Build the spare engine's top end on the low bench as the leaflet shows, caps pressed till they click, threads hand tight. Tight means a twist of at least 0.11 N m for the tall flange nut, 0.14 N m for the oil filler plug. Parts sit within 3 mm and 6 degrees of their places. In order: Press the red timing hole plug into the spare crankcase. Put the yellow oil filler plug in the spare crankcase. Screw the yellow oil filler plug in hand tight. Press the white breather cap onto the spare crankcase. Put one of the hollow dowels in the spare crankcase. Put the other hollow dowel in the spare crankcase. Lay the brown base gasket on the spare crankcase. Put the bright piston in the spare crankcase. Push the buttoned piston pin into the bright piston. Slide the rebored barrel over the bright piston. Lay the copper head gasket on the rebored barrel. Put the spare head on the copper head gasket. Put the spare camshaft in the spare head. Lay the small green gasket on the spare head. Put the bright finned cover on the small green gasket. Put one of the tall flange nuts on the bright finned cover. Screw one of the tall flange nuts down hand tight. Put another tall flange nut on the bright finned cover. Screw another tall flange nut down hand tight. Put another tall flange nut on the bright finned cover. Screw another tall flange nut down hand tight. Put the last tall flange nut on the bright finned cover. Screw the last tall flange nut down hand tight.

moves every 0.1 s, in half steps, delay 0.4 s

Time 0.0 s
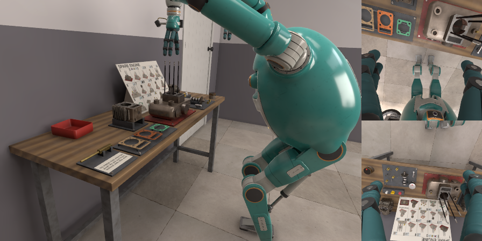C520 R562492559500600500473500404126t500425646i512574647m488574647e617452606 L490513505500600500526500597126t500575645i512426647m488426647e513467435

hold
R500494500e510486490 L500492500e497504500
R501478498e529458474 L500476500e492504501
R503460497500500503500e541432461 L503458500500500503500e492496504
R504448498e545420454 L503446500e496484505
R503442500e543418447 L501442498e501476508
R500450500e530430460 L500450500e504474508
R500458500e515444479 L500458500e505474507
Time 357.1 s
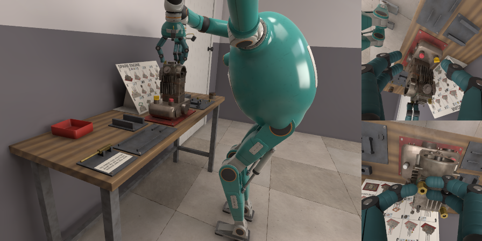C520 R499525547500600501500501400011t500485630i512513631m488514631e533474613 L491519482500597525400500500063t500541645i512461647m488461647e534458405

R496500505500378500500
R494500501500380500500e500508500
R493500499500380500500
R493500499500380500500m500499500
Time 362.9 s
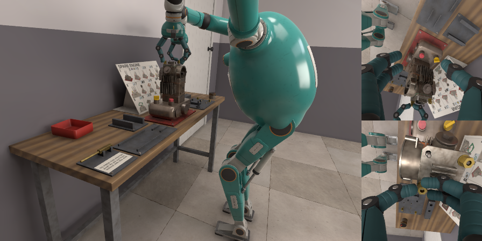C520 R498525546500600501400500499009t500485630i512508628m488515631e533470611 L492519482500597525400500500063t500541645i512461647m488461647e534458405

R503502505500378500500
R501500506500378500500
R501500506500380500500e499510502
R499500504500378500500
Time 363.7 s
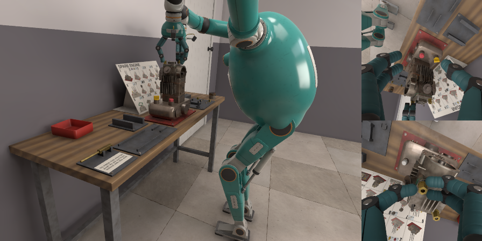C520 R499525548500600501522501403012t500485630i512513630m488514631e533475613 L492519482500597525400500500063t500541645i512461647m488461647e534458405

R494500501500378500500
R494500501502380501500e498504496
R494500501502380501500
R494500498500386500500
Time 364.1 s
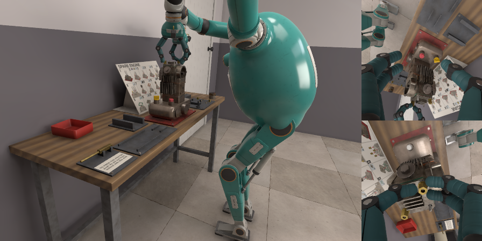C520 R498525548500600501590500456012t500485630i512513630m488514631e533478613 L492519482500597525400500500063t500541645i512461647m488461647e534459405

R497502497500428500500
R498500499500474500500
R500500500m500499500
hold
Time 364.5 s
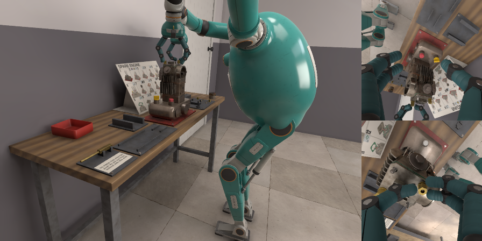C520 R497525548500600501591499541012t500485630i512513630m488514631e532479612 L492519482500597525400500500063t500541645i512461647m488461647e534459405

hold
hold
R500500500500502500500t500505500i500495500
R500500500500506500500
R502500501500514500500t500505500i500495500
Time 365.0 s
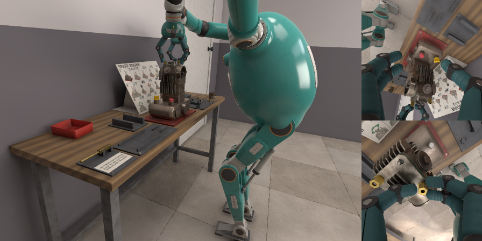C520 R497526548500600501586499551012t500485630i512513630m488514631e532480612 L492519482500597525400500500063t500541645i512461647m488461647e534459405

R502500501500526500500t500499500i500495500
R503502503500562500500i500495500e503492505
R504502501500598500500t500501498i500500499m500498499
R506500499500616500500t500505497i500499498m500496498
R506500499500620500500t500507496i500498497m500494497
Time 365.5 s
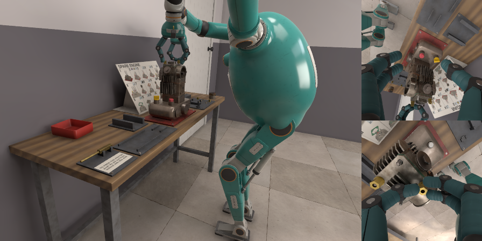C520 R497525548500600501590499544006t500489630i512509631m488514631e532480612 L492519482500597525400500500063t500541645i512461647m488461647e534459405

R506500499500620500500e503488503
R507500498500620500500t500506497
R505500497500622500500i500499500m500494497
R504500495500620500500t500506497i500499500e500488497
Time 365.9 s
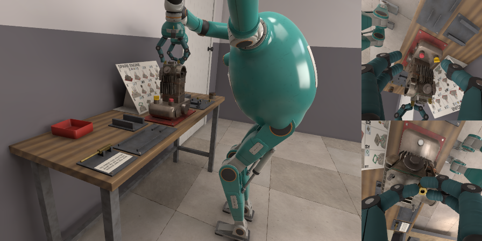C520 R498526548500600501597500475005t500488629i512506629m488513631e533478613 L492519482500597525400500500063t500541645i512461647m488461647e534459405

R502500494500620500500m500493497
R501500493500622500500
R499500492500622500500e501486496
R498500493500620500500
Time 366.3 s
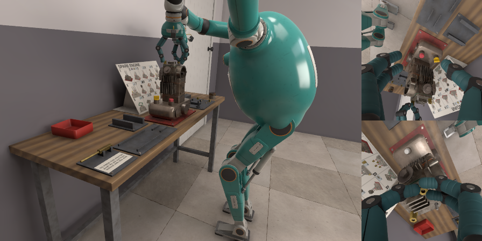C520 R499526548500600501541501409002t500489629i512504628m488514631e533476613 L492519482500597525400500500063t500541645i512461647m488461647e534458405

R495500493500622500500
R494500495500622500500e501486496
R493500497499622502500e503482497
R493500497499620502500e503484497
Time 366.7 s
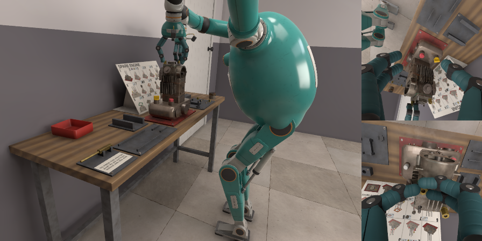C520 R499526547500600501465501406002t500490629i512503628m488514631e533474612 L492519482500597525400500500063t500541645i512461647m488461647e534459405

R493500499500620500500e503484497
R492500501500622500500
R492500504500622500500
R492500504500620500500
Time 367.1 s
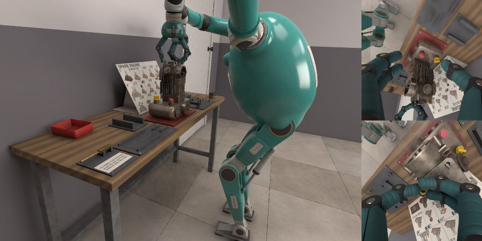C520 R499526546500600501402501480002t500489629i512503628m488514631e533470611 L492519482500597525400500500063t500541645i512461647m488461647e534458405

R493500505500620500500e504482498
R495500506502622501500e505476497
R497500507502622501500e507474498
R498500509500612500500
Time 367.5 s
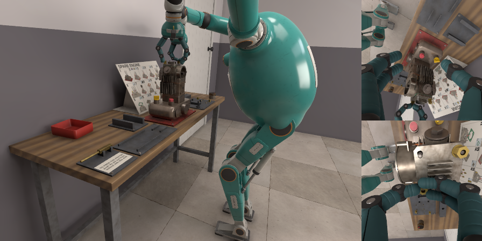C520 R497526546500600501423500563002t500489629i512503628m488513631e534467611 L492519481500597525400500500063t500541645i512461647m488461647e534459405

R498500506500572500500
R499500504500526500500
hold
hold
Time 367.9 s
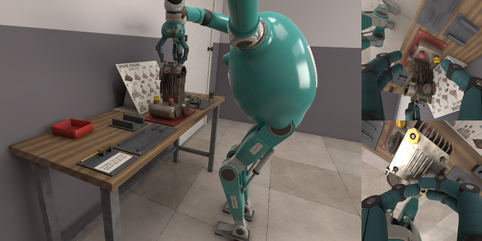C520 R497526547500600501490499599002t500489629i512503628m488513631e535464610 L492519481500597525400500500063t500541645i512461647m488461647e534458405

R499500502500488500500t500503498m500496498
R500500500500470500500t500500499m500499500
R501500498500432500500t500498500i500502500m500502500
R503500497500398500500t500497500i500503500m500503500
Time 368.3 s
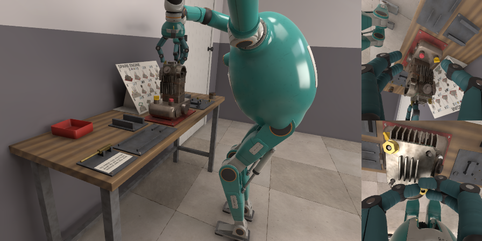C520 R496526547500600501522499598002t500489630i512503628m488513631e535462610 L492519481500597525400500500063t500541645i512461647m488461647e534458405

R504500495501382498500t500497500i500504500m500504500e496514499
R504502495500380500500m500502500
R504500495500378500500m500499500
R505500497500378500500i500504501m500498500
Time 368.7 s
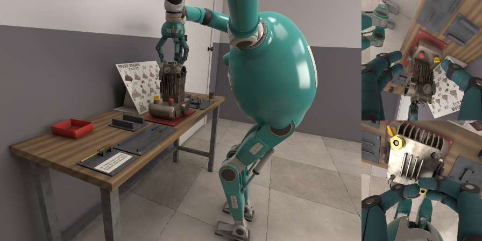C520 R496526547500600501497499600003t500488630i512504628m488513631e535464611 L492519482500597525400500500063t500541645i512461647m488461647e534458405

R506500499500380500500i500505502m500498500e499512504
R506500499500380500500i500505502
R506500502500380500500
R506502502500380500500i500502501e499514504
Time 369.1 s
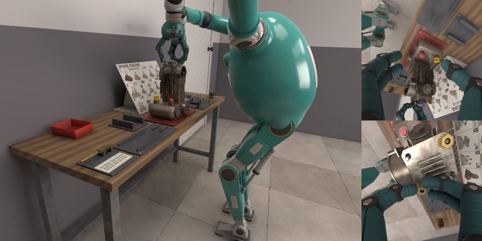C520 R497526546500600501414500552009t500485630i512507628m488516631e533469611 L492519482500597525400500500063t500541645i512461647m488461647e534459405

R505500504500378500500
R503500505500378500500i500501501
R503500505500378500500
R501500506500380500500e501508506
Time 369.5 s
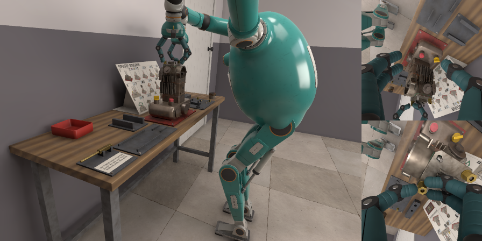C520 R499526546500600501406500467011t500485630i512512630m488515631e533472612 L492519482500597525400500500063t500541645i512461647m488461647e534458405

R501500506500378500500m500499499
R498500506500380500500
R496500505500380500500
R496500505502378501500e498506499
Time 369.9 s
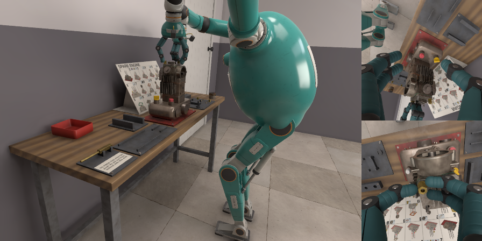C520 R499526547500600501457501410012t500485630i512513631m488515631e533474613 L492519482500597525400500500063t500541645i512461647m488461647e534458405

R496500505502378501500
R495500503500378500500
R494502501500380500500e498508499
R494500501500380500500
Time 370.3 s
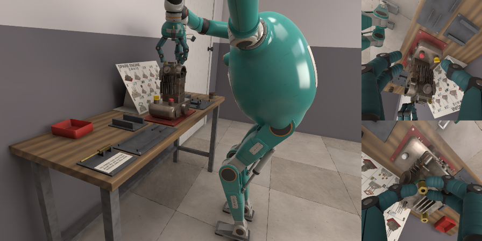C520 R499526548500600501553500415011t500485630i512513631m488514630e533477613 L492519482500597525400500500063t500541645i512461647m488461647e534458405

R494500501500378500500m500499500
R494500498500386500500
R497500497500430500500
R498500499500472500500
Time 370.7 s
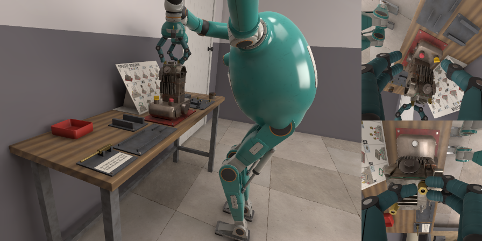C520 R498526548500600501599500488011t500485630i512513631m488514630e533479613 L492519482500597525400500500063t500541645i512461647m488461647e534459405

R500500500
hold
Rt500504500i500496500
R500500500502504501500t500505500i500495500
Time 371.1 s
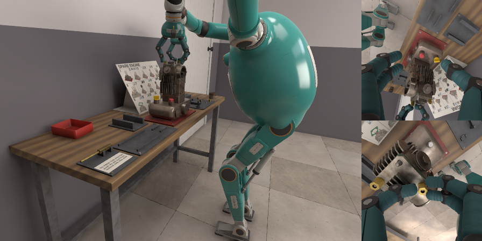C520 R497526548500600501586499551011t500485630i512513631m488514630e532480612 L492519482500597525400500500063t500541645i512461647m488461647e534459405

R500500500502508501500t500505500i500495500
R500500500500514500500t500504500i500495500e502492501
R502500501500526500500t500499499i500495500
R504500501500562500500t500501498i500499499m500498499
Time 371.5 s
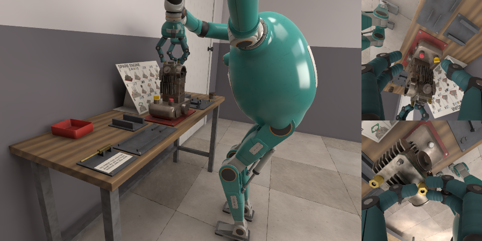C520 R497526548500600501586499550007t500488630i512511631m488513630e532480612 L492519482500597525400500500063t500541645i512461647m488461647e534459405

R506502502500598500500t500503497i500499498m500496498
R506502502500616500500t500506496i500498497m500495497e503492505
R506502499500620500500t500504498i500499499m500496499
R507502498500620500500t500505498
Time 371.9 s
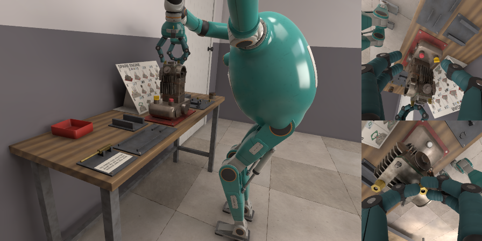C520 R497525548500600501596500527004t500489630i512506631m488514631e532479612 L492519482500597525400500500063t500541645i512461647m488461647e534458405

R505502497500620500500i500499500m500495498e502490501
R504502495500620500500t500506497m500494497
R504502495500620500500i500498499m500493497
R502502494500620500500
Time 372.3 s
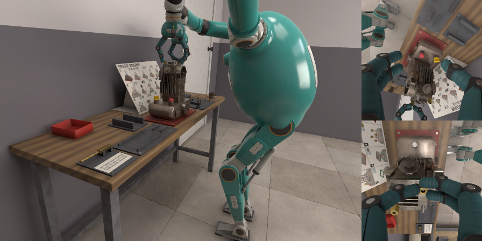C520 R498525549500600502589501454003t500489629i512505629m488514630e533478613 L492519482500597525400500500063t500541645i512461647m488461647e534458405

R501502493500620500500e499488494
R498502493500622500500
R496502492500622500500
R495502493499622502500e501484496
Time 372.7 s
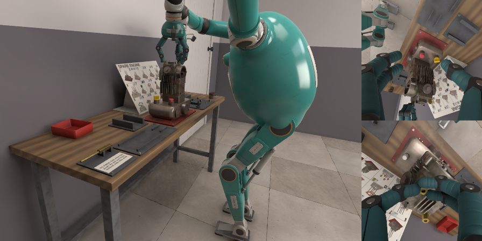C520 R499525548500600501520501402002t500490629i512504628m488514630e533476613 L492519482500597525400500500063t500541645i512461647m488461647e534458405

R494502495499622502500e503482497
R493502497500622500500e501486496
R491502498500620500500e501488496
R492502501500620500500e501486496
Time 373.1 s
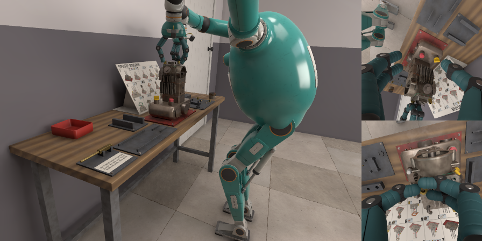C520 R499526546500600501428501431002t500490629i512503628m488514631e533473612 L492519482500597525400500500063t500541645i512461647m488461647e534458405

R492500501500622500500
R492502504500622500500
R493502505500622500500
R493500505500622500500e506480499
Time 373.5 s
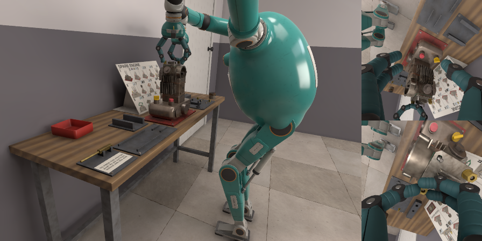C520 R498526546500600501401500512002t500490629i512503628m488514631e533469611 L492519481500597525400500500063t500541645i512461647m488461647e534459405

R495500506500622500500e507476501
R497502507502622501500e507480503
R498502509502614501500e504486501
R499502507500572500500e503490500
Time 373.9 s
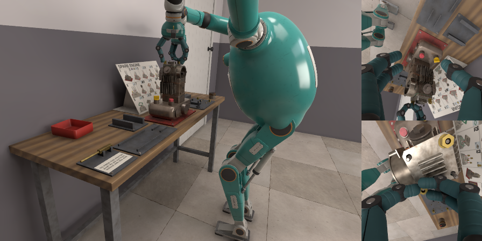C520 R497526546501600501447500585002t500490629i512503628m488514631e534466610 L492519481500597525400500500063t500541645i512461647m488461647e534458405

hold
R500502503500504500500
hold
hold
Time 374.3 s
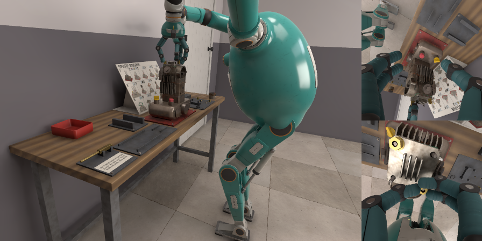C520 R496526547500600501520499598002t500490629i512503628m488514631e535463610 L492519481500597525400500500063t500541645i512461647m488461647e534458405

R500502503500488500500t500505498m500494498
R502500501500470500500t500502499m500498499
R501500498500432500500t500499500i500501500m500501500
R503502497500396500500t500498500i500502500m500503500
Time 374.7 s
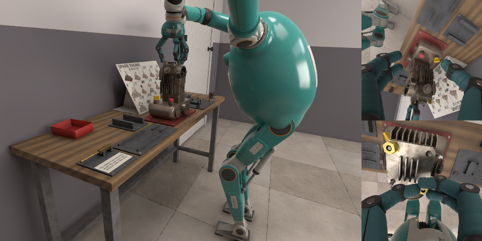C520 R496526547500600501522499598002t500490629i512503628m488514631e535463610 L492519481500597525400500500063t500541645i512461647m488461647e534458405

R504502495500380500500t500497499i500504500m500504500e494516498
R504500495500380500500m500502500
R505500497500380500500t500498499m500499500
R505500497500378500500t500499500i500505501m500497500e497514503
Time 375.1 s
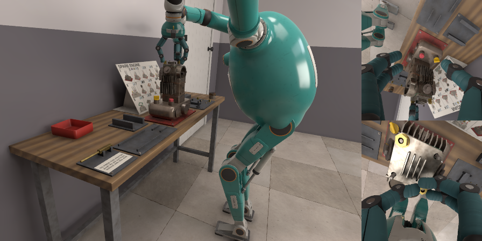C520 R497526547500600501476499597004t500488630i512504628m488514631e534466611 L492519482500597525400500500063t500541645i512461647m488461647e534458405

R506500499500378500500i500506502
R506498499500380500500
R504500501500380500500i500504502e499514504
R506502502500378500500
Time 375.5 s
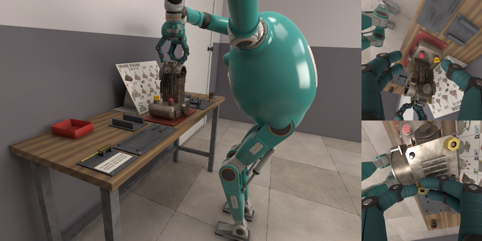C520 R498526546500600501409500542009t500486629i512507628m488515631e533469611 L492519482500597525400500500063t500541645i512461647m488461647e534459405

R505500504500378500500
R503500505500378500500e501512506
R502500504500380500500
R501500506500380500500
